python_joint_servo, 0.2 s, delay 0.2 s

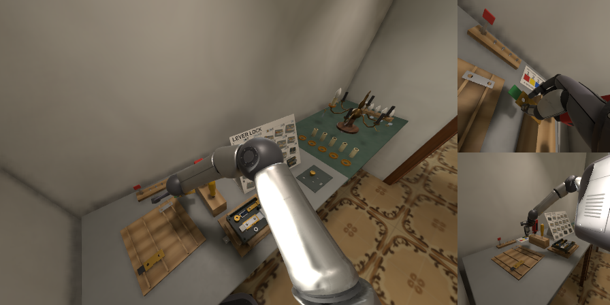R joints 112 -5 45 87 72 43 -80, 534 117 927, 0 0 -100, 99 12 0, 7, tips 13 26 104, 14 54 105, 6 38 53, -9 36 47. Torso joints 826. Base. Camera 134 -15 1504, 72 -13 -68, -17 -98 0
arm.servo_j([1.957, -0.087, 0.783, 1.510, 1.251, 0.751, -1.401])
arm.gripper.move(0.007)
arm.move_thumb(0.013, 0.026, 0.104)
arm.move_index(0.014, 0.054, 0.105)
arm.move_middle(0.006, 0.038, 0.053)
arm.move_ring(-0.009, 0.036, 0.047)
torso.move(0.826)
base.move(0.000, 0.000, 0.000)

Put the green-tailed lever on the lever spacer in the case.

arm.servo_j([2.086, -0.002, 0.810, 1.719, 1.225, 0.761, -1.354])
arm.gripper.move(0.000)
arm.move_thumb(0.014, 0.035, 0.102)
arm.move_index(0.015, 0.046, 0.102)
base.move(0.000, 0.000, -0.001)
